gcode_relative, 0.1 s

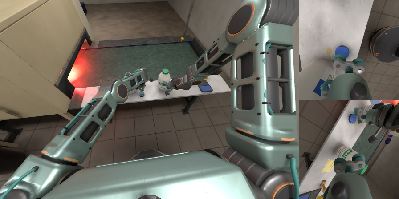R 590 -198 198, 62 27 -74, 39 71 58, 40. L 649 -15 68, -1 -1 -100, -100 6 1, 40. Camera 120 -10 749, 55 -7 -83, -13 -99 0

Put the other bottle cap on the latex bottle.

G4 P0
